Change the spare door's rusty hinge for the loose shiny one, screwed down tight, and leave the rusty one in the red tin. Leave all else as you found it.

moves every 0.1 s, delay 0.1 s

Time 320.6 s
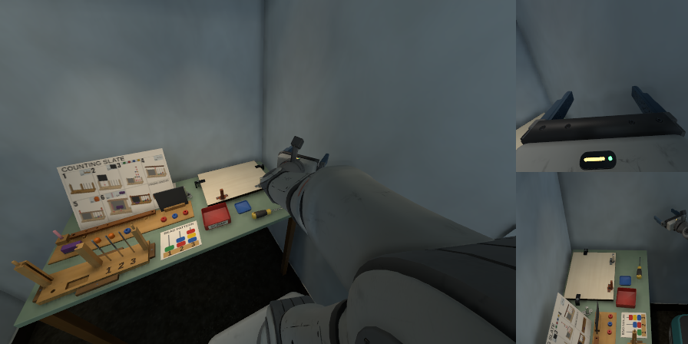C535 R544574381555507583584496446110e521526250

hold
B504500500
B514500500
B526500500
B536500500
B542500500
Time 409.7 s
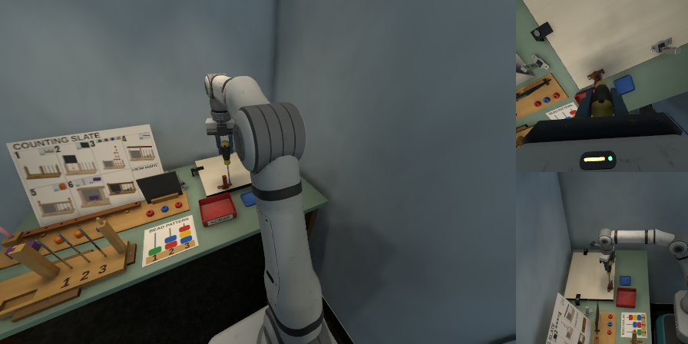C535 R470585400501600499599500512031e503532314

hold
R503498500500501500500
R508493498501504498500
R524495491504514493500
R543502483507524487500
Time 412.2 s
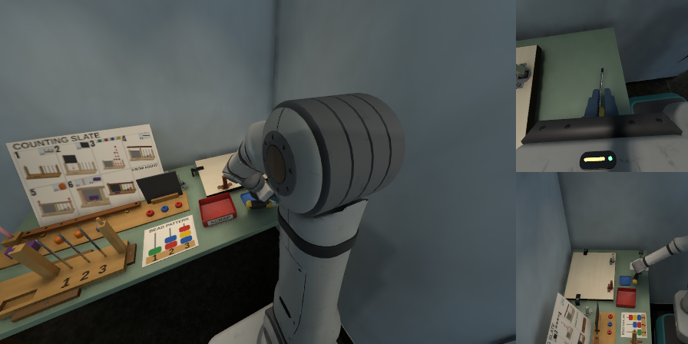C535 R519622372560576524537500407005e513523287

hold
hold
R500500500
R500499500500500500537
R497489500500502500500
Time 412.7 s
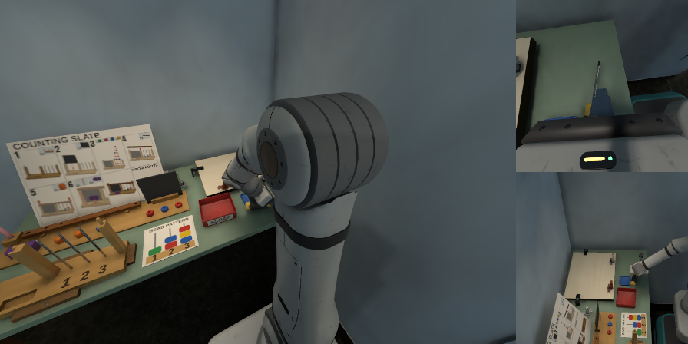C535 R518625371560577524538500407000e512524289

R491476501500504500500
R478481502500508500500
R466497503500512500500
R471506503500510500500
R488503501500505500500
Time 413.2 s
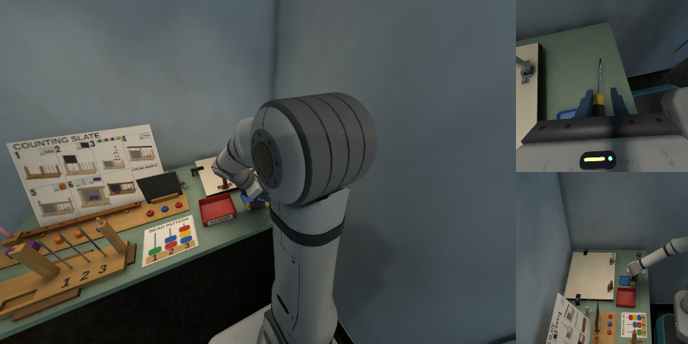C535 R508620372562577516525500403037e508525294

hold
hold
R503508503500501500500
R507516504500502500500
R508518504
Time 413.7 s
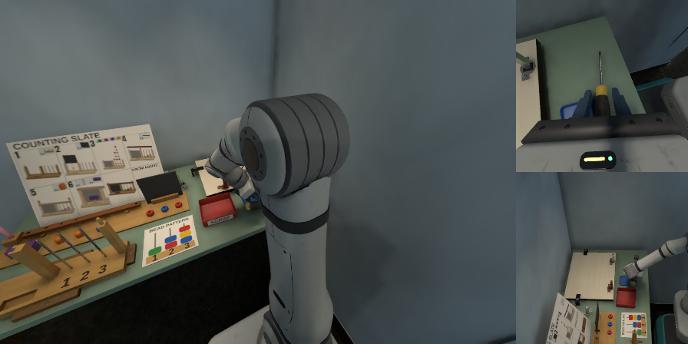C535 R507622373563577514522500402037e507526297

R508514502
R507513502
R507512502
R504508501
hold
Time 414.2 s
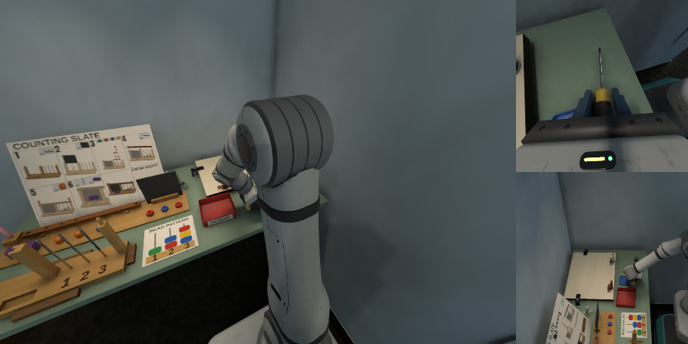C535 R511630374563577514521500402037e506526301

hold
hold
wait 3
R501499499
hold
hold
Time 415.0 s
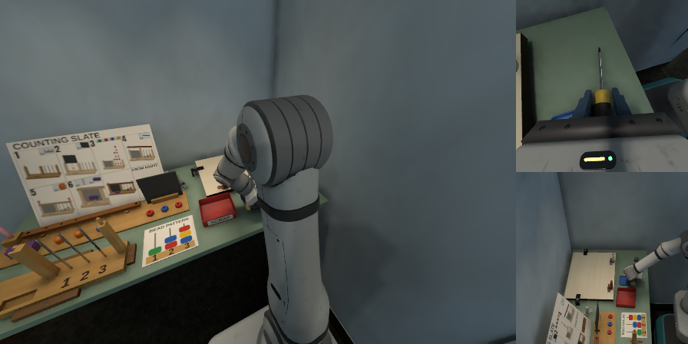C535 R512630374563577514521500402037e506526300

hold
R500500500500500500463
hold
hold
hold
hold
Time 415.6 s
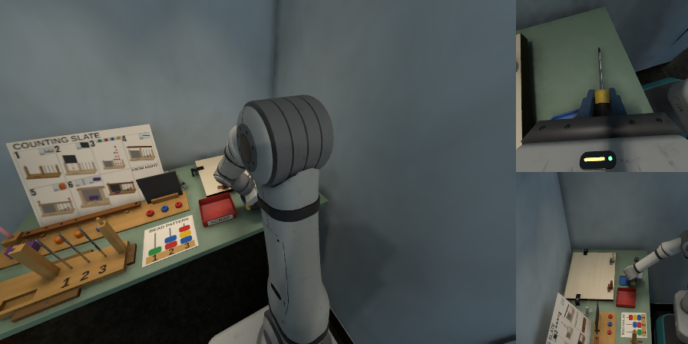C535 R512630374563577514521500402027e506526300

R501497500
R503495500499499500500
R510495500500497500500
R518497501500494500500
R524498501500493500500
R525499501500492500500
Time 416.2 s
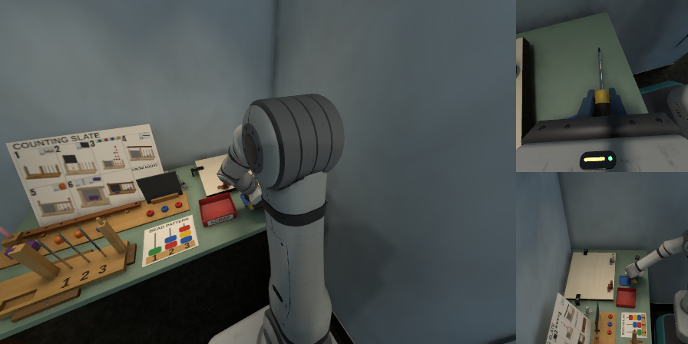C535 R517628374562577517527500404027e509525296

R524500501500493500500
R521500501500493500500
R514502501
R506504500
R501504500
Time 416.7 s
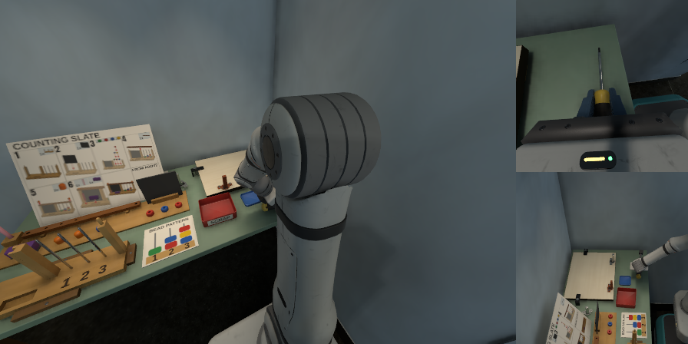C535 R527629375560577523537500407027e513524292

R500502500500499500500
hold
hold
R500499500500500500520
hold
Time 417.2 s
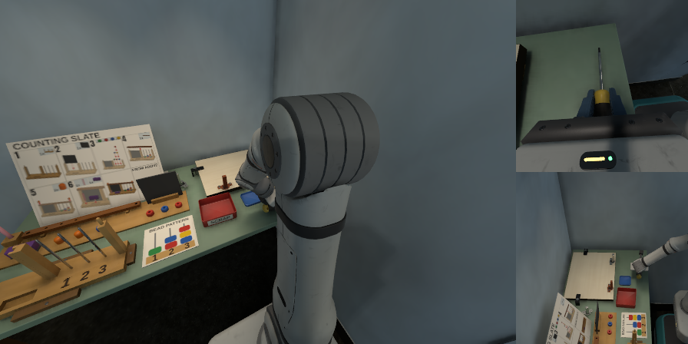C535 R527630375559577524538500407027e513524293

hold
hold
hold
hold
R500499499
R497489498
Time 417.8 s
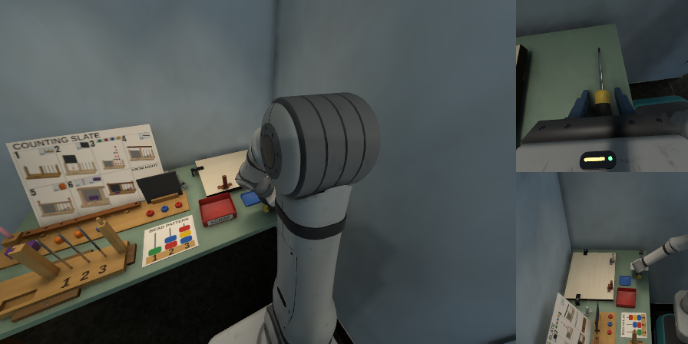C535 R527629375559577524538500407047e513524293

R494477497501501501500
R493467498506506507500
R492464500512511514500
R483468503517517521500
R471475507519521527500
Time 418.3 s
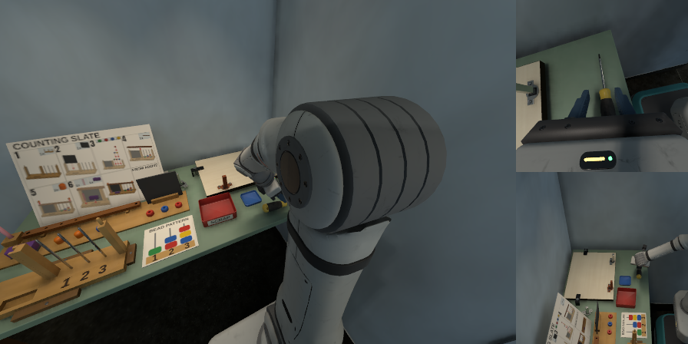C535 R522614374549583529522520404047e517523279

R460484510519524530500
R453489510517525531500
R450491511515525532500
R450491511513525533500
R449491511510525534500
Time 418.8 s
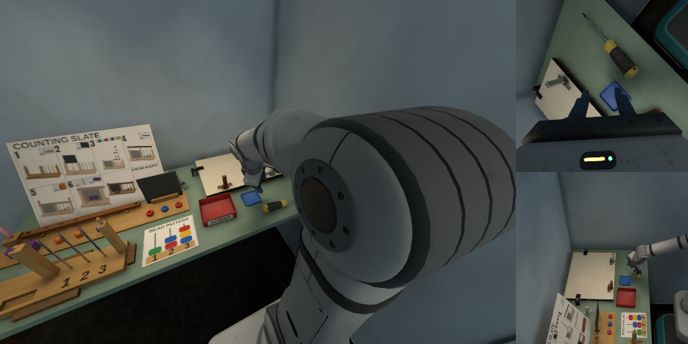C535 R502608379519590540467544417047e519523273

R449491511508525535500
R450491511506525536500
R451491511504524535500
R456499514502520530500
R463507516500515524500
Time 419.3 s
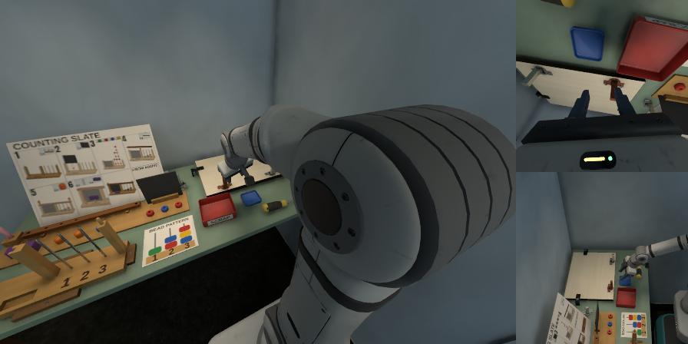C535 R476603385484585551416515449047e519523274

R478508511500508514500
hold
R499501499500500501500
R500501500
R500502501
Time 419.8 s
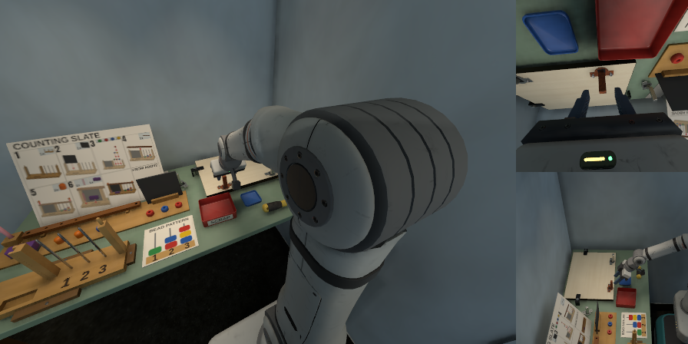C535 R468605389475581553409500458047e517523278

R498508505
R495515509
R494519511
R494517510
R495515510
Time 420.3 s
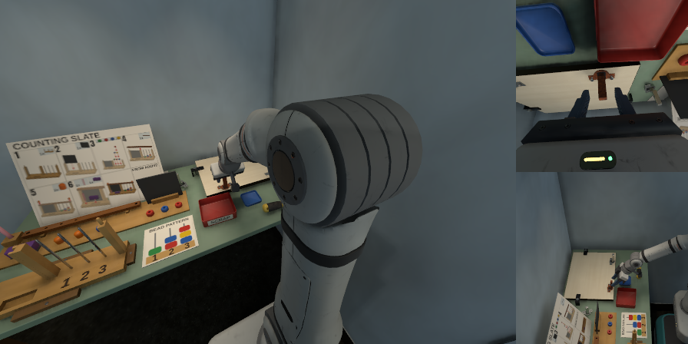C535 R466612393475581553409500458047e514523286

R496513509
R498508505
hold
hold
R500500499500500500494
R500500500
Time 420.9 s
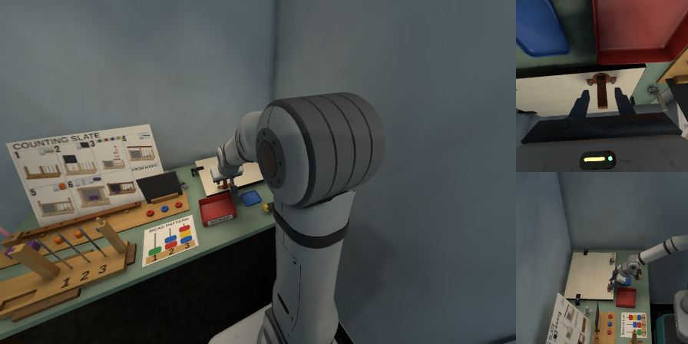C535 R465616396475581553409500458047e512524289

hold
R500500500500500500494
hold
R500499500500500500494
R500499500
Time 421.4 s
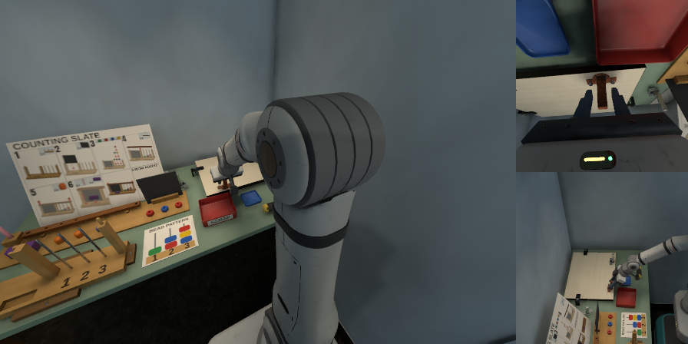C535 R465616396475581553409500458030e512524289

R500500500500500500494
hold
R500500500500500500494
hold
R500499500500500500494
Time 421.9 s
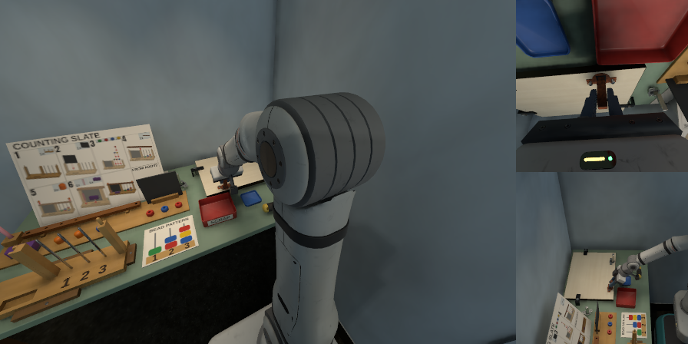C535 R465616396475581553409500458017e512524289

hold
hold
hold
R500498500500500500494
R500495500
R500493500
